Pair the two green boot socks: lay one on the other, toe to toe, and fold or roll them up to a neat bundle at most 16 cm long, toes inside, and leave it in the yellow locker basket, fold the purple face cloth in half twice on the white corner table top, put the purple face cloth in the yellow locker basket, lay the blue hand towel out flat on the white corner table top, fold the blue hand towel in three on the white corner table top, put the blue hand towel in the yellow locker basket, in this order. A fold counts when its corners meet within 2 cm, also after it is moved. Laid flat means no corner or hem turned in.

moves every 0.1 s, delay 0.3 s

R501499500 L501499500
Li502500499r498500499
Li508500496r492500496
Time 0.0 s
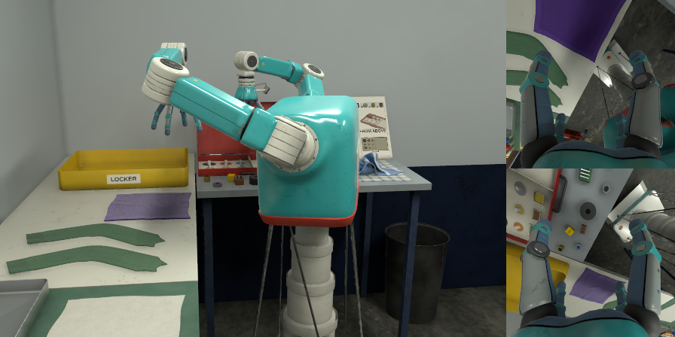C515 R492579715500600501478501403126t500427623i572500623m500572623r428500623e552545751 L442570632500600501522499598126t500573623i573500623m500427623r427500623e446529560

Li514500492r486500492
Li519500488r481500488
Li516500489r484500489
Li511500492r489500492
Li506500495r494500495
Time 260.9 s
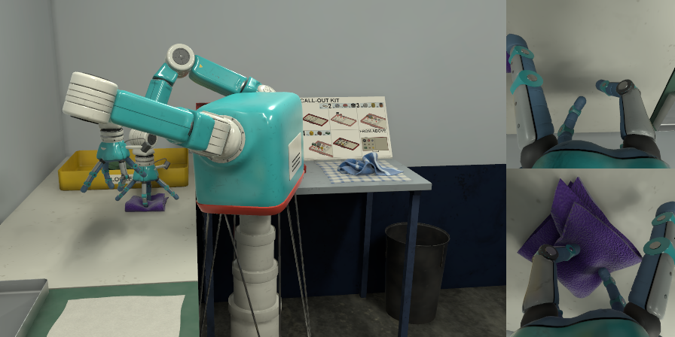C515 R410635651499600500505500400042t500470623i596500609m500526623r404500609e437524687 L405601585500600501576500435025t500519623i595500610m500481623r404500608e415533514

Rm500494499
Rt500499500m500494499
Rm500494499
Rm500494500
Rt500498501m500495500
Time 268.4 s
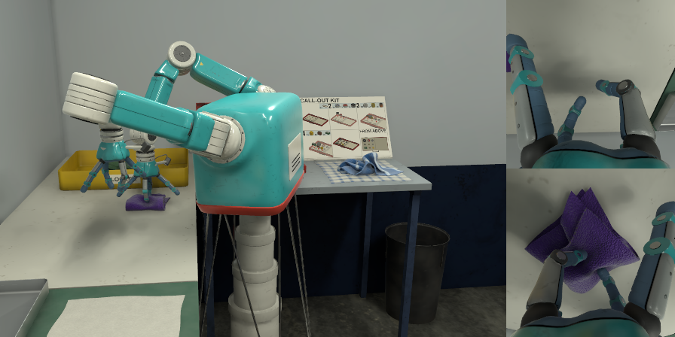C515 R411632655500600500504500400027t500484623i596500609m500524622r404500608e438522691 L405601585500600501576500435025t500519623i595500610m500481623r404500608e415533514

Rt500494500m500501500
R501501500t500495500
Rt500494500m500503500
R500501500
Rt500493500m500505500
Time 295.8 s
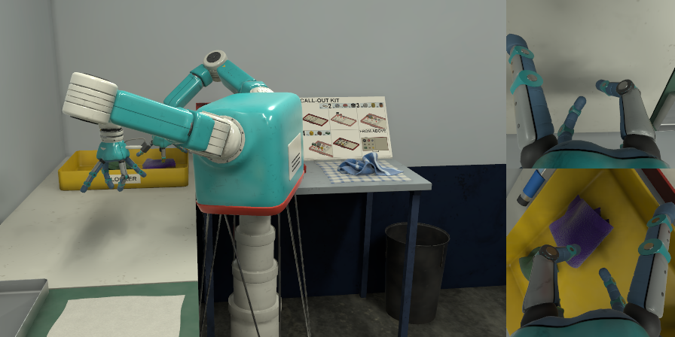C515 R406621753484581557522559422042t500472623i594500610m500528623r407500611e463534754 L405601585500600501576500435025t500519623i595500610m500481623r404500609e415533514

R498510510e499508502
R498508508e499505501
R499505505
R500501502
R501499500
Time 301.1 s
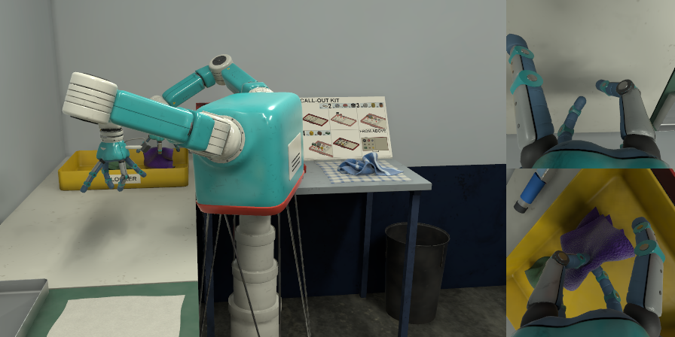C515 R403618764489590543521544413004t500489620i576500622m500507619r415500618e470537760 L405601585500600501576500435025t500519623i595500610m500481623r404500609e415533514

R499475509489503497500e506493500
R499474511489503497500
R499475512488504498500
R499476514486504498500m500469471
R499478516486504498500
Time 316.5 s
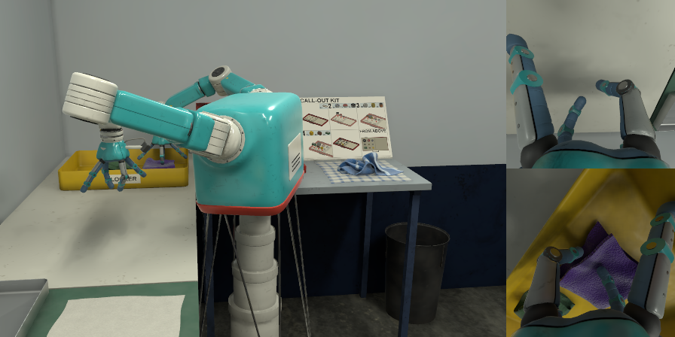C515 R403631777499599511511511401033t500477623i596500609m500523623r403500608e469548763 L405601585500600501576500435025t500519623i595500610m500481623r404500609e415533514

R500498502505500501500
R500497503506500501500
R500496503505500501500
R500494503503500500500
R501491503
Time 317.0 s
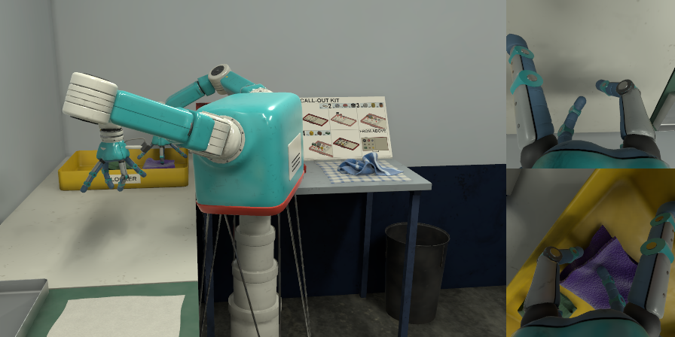C515 R403631778498598520511520403033t500477623i596500609m500523623r403500608e469546762 L405601585500600501576500435025t500519623i595500610m500481623r404500609e415533514

R500487502498500500500
R500485502496500500500
R500488502496500500500
R500492501497500500500
R501496500
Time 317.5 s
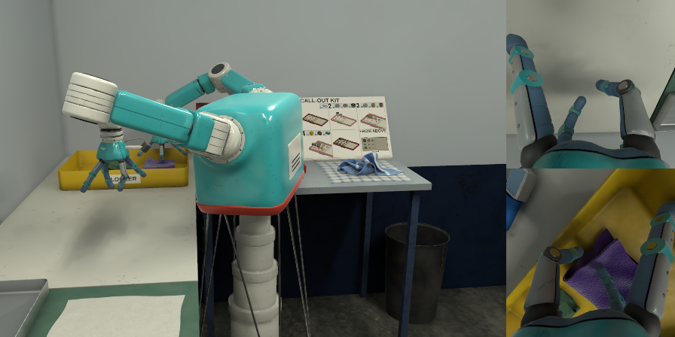C515 R403627780497597524511524404033t500477623i596500609m500523623r403500608e469544762 L405601585500600501576500435025t500519623i595500610m500481623r404500609e415533514

hold
hold
R501494499498500499500t500502500m500498500
R501488497495500499500t500504500m500496500
R501479495491500499500t500504500m500496500
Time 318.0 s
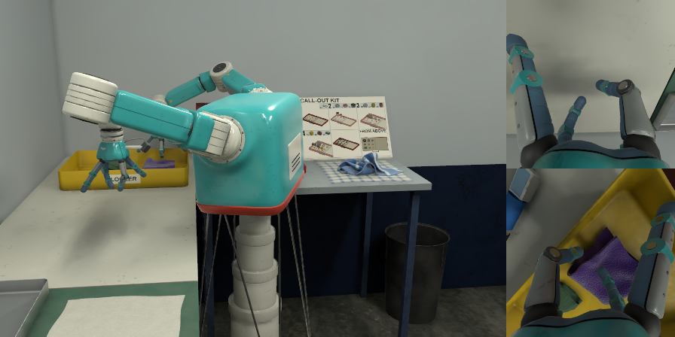C515 R403624780497598520511520403033t500477623i596500609m500523623r403500608e470544763 L405601585500600501576500435025t500519623i595500610m500481623r404500609e415533514

R503474494488500500500t500504500m500496500
R512477494489500503500t500504500m500495500
R522483496491500508500t500504500
R532492498494499514500t500503499m500496498
R538499500497500517500t500512494i498500502m500482491r502500502
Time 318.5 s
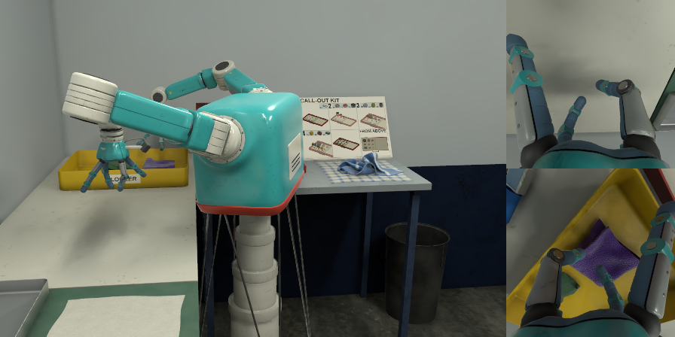C515 R404616778498600505511505401024t500481623i596500609m500519623r403500608e472543763 L405601585500600501576500435025t500519623i595500610m500481623r404500609e415533514

R540502500498500517500t500504498i499500500m500494497r501500501
R537501499498500516500t500510495i498500502m500485492r503500502
R527501499498500513500t500494503i501500499m500508504r499500499
R518501500499500508500t500501500i501500499m500498500r501500500
R509500500500500504500t500493504i503500497m500510506r498500498
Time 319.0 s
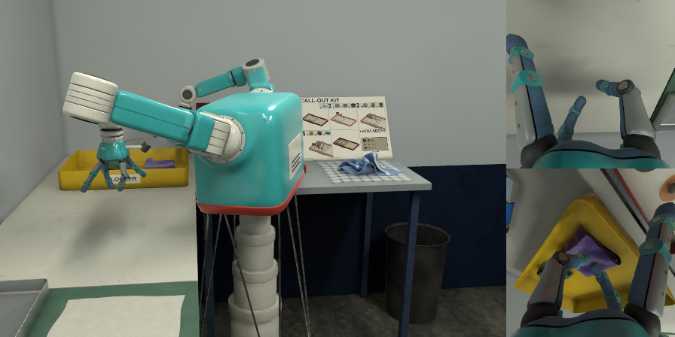C515 R421614777472596497512500401003t500491620i594500610m500507618r404500609e501541770 L405601585500600501576500435025t500519623i595500610m500481623r404500609e415533514

hold
hold
Ri502500498
R499499500500500499500t500496500m500505500
R495498499500500497500t500493500m500508500
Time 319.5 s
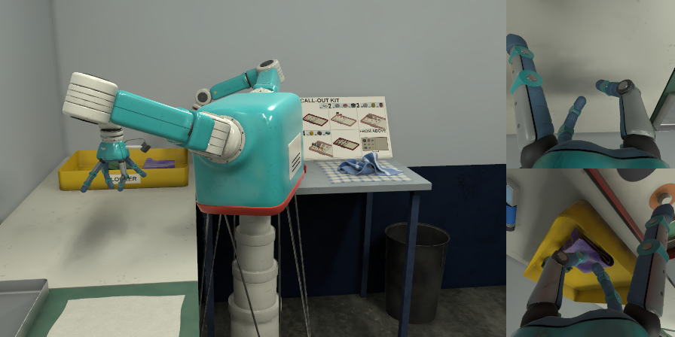C515 R427615777461592496511501401013t500486623i594500611m500512622r404500609e516541770 L405601585500600501576500435025t500519623i595500610m500481623r404500609e415533514

R489498496500500495500i502500498
R479497494501500491500
R470497493502500486500e448493498
R465497491502500484500i502500498
R465497490502500483500
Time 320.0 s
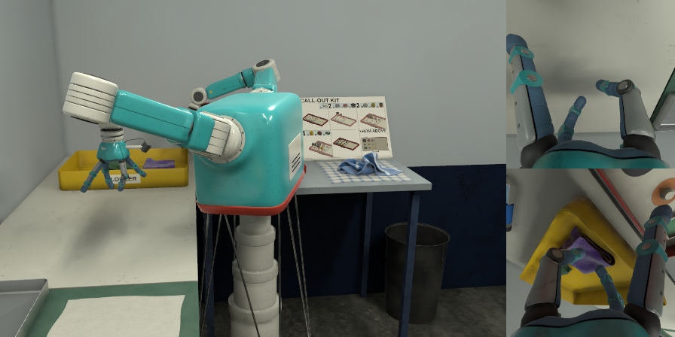C515 R423614775469595496512500401028t500479623i592500612m500521623r404500608e508541771 L405601585500600501576501435025t500519623i595500610m500481623r404500609e415533514

R469501490501500484500i502500498
R475507490501500487500i502500498
R485516488501500492500
R494523488
R500525491i504500497
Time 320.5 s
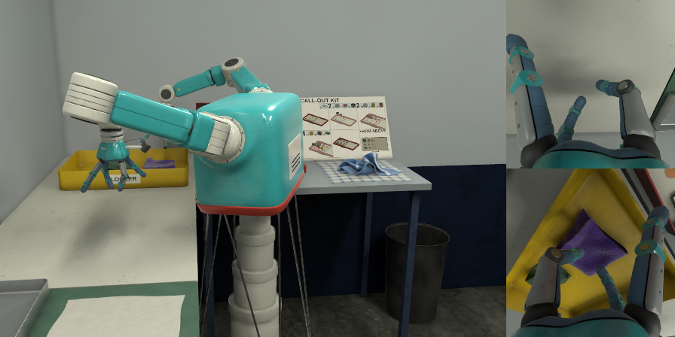C515 R407614771495600499511499401030t500478623i591500613m500522623r404500608e481540766 L405601585500600501576500435025t500519623i595500610m500481623r404500609e415533514

R501524494
R501520497
R501516499i503500497
R501511500i503500497
R501506500i503500497
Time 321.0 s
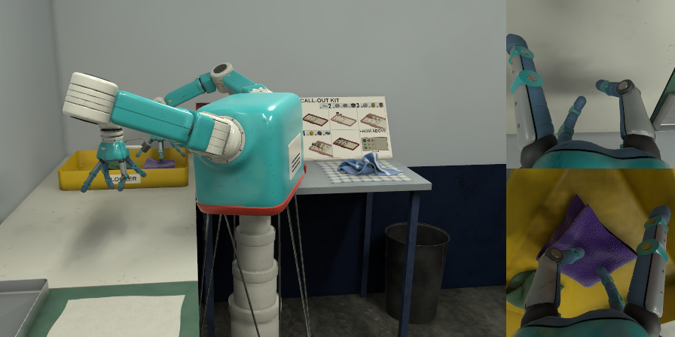C515 R404627766500600500511500401030t500478623i593500612m500522623r404500608e471545763 L405601585500600501576500435025t500519623i595500610m500481623r404500609e415533514

R501502500i502500498
R501500500
hold
Ri502500498
Ri502500498
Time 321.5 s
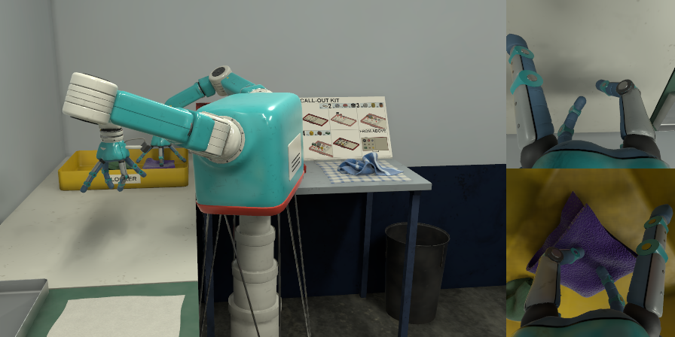C515 R404632766500600500511500401030t500478623i592500612m500522623r404500608e470548763 L405601585500600501576500435025t500519623i595500610m500481623r404500609e415533514

R501499499i502500498
R501501499
R501501500
R501501500
R501501500
R501501500
R501501500
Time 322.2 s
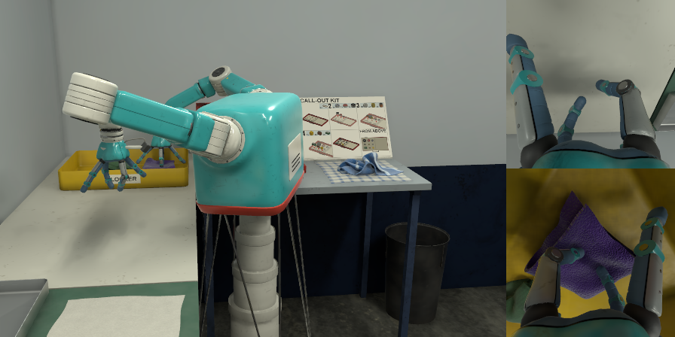C515 R404633766500600500511500401030t500479623i590500614m500522623r404500608e470548763 L405601585500600501576500435025t500519623i595500610m500481623r404500609e415533514

R501501500
R501501500m500500501
Rt500499501
R501501501
R500501503
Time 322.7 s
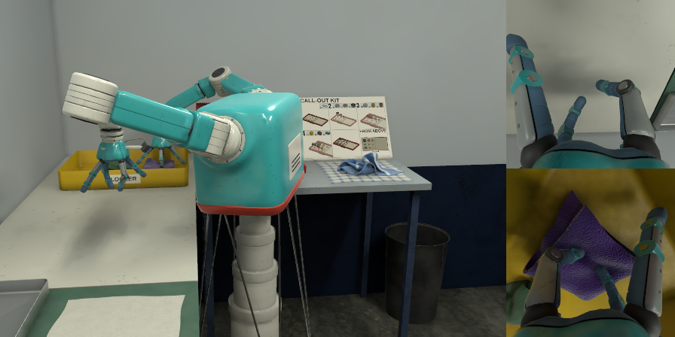C515 R404634766500600500512500401029t500479623i590500614m500522623r404500608e469549763 L405601585500600501576500435025t500519623i595500610m500481623r404500609e415533514

R500500506
R500500508500499500500
R500501510t500498501
R500501510500499500500
R500501510500499500500t500497501
R499501510
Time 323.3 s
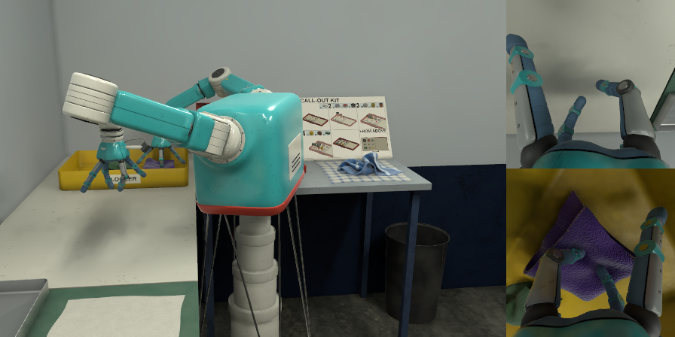C515 R404634768500600500512500401029t500479623i590500614m500522624r404500608e469549763 L405601585500600501576500435025t500519623i595500610m500481623r404500609e415533514

R499500509500499500500
R500501508t500497501
R500501508501499500500t500497501m500500499
R500501507
R500501506500499500500t500496501
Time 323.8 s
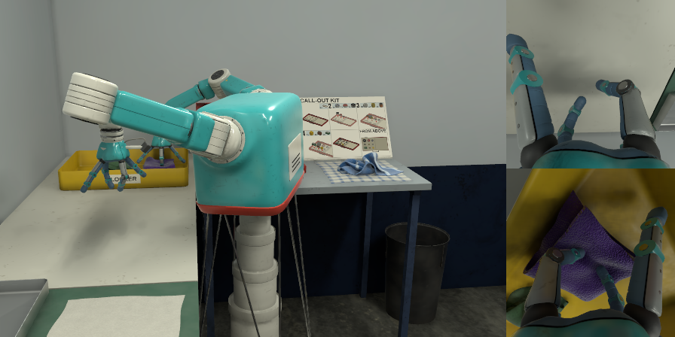C515 R403634773500600500514500401029t500479623i590500614m500522624r404500608e469551763 L405601585500600501576500435025t500519623i595500610m500481623r404500609e415533514

R501501506
R501500504
hold
Rm500501501
hold
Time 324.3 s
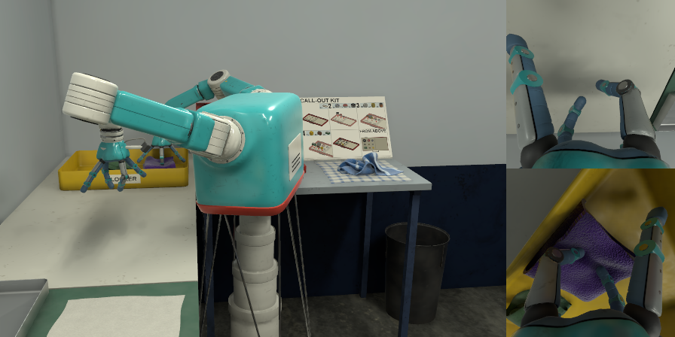C515 R403634776500600500515500401029t500479623i590500614m500521622r404500608e468552763 L405601585500600501576500435025t500519623i595500610m500481623r404500609e415533514

hold
R501499500m500501501
R501498500
R501496501
R501493501t500503501i506500495m500497501
R501489500t500505500m500495500
R500485499t500506500
R500478499500501500500t500507497m500491496
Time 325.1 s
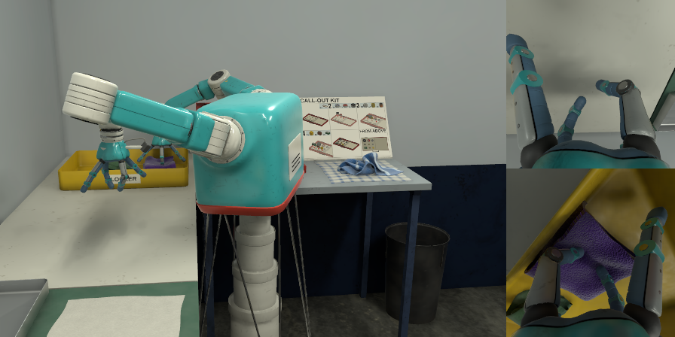C515 R403633777500600500515500401030t500478623i590500614m500521623r404500608e468552763 L405601585500600501576500435025t500519623i595500610m500481623r404500609e415533514

R501471500500502500500t500518491i499500501m500476486r502500502
R502466500500502500500t500502500i501500499m500499500r499500500
R504467500500502501500t500505498i499500500m500492497r502500502
R512475500500502505500t500493504i501500499m500510506r499500499
R521484500499501509500i502500498m500507504
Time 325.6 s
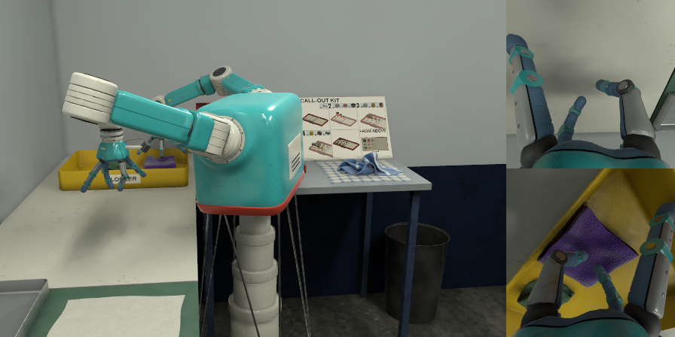C515 R403624777500600500514500401009t500488621i596500609m500510620r404500609e471547764 L405601585500600501576500435025t500519623i595500610m500481623r404500609e415533514

R531492501498500514500t500495503i502500498
R538499500498500517500i503500497r497500497
R540502500498500517500i503500497
R537502500498500516500i502500498
R527501500498500512500r498500498
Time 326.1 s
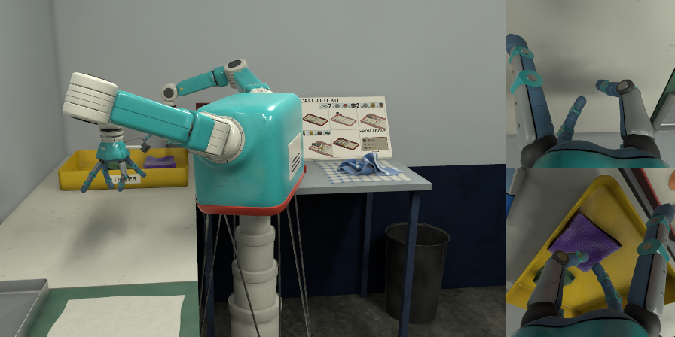C515 R411613777487599499511500401013t500486623i594500611m500513622r406500611e487541768 L405601585500600501576500435025t500519623i595500610m500481623r404500608e415533514

R517500500499500508500
R508500500499500504500i502500498
hold
R501499499i502500498r498500498
Ri502500498
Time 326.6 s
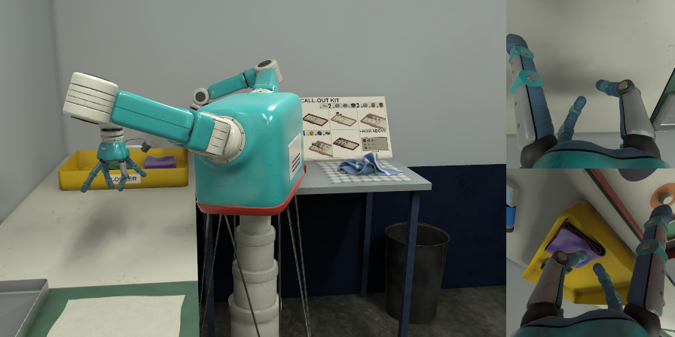C515 R427615777462593496511500401015t500485623i593500612m500514623r406500611e515542770 L405601585500600501576500435025t500519623i595500610m500481623r404500609e415533514

R499498500t500496500i502500498m500504500
R495499500501500498500t500493500m500507500r498500498
R489499499501500495500m500507500
R478497499501500490500
R469496499502500486500r498500498e447495499
R464496499502500484500
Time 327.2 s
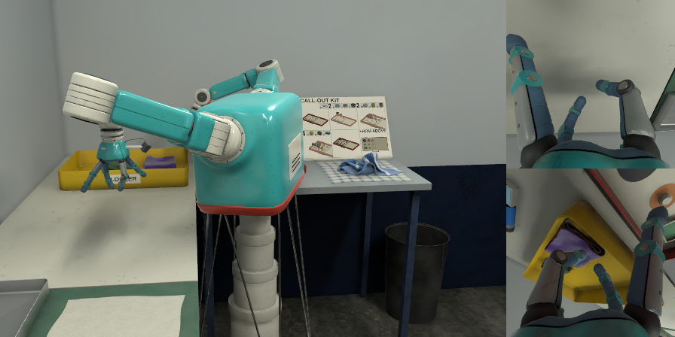C515 R427615777462593496511500401021t500482623i590500614m500517623r407500612e515542770 L405601585500600501576500435025t500519623i595500610m500481623r404500609e415533514

R463496499502500483500r498500498
R467502499502500484500r498500498
R473508500502500486500
R484517501
R493524502501500498500r496500497
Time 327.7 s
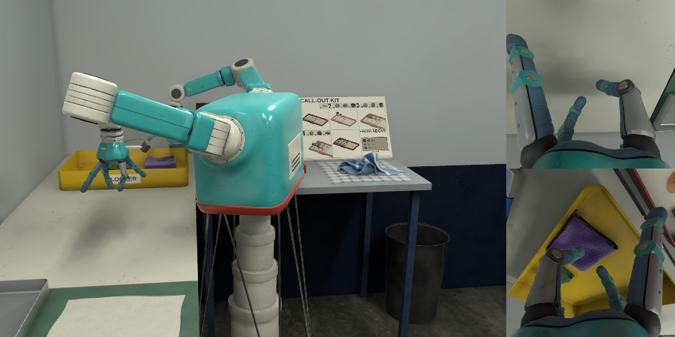C515 R409614776490599499511500401030t500478623i590500614m500522623r409500613e480541766 L405601585500600501576501435025t500519623i595500610m500481623r404500609e415533514

R499526502
R500524502
R500520501r497500497
R501516500r497500497
R501511500r497500497
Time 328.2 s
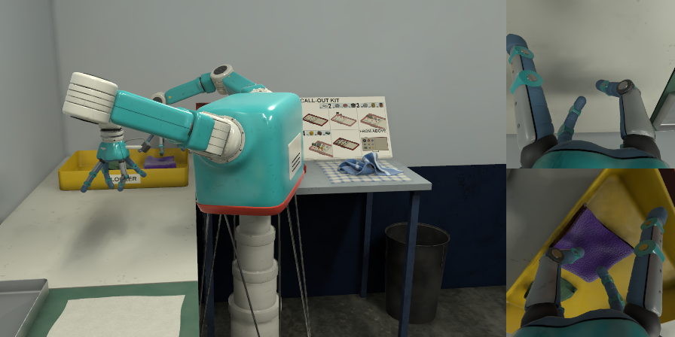C515 R403624777500600500511500401030t500478623i590500614m500522623r408500613e471547763 L405601585500600501576500435025t500519623i595500610m500481623r404500609e415533514

R501507500r498500498
hold
hold
Rr498500498
Rr496500496
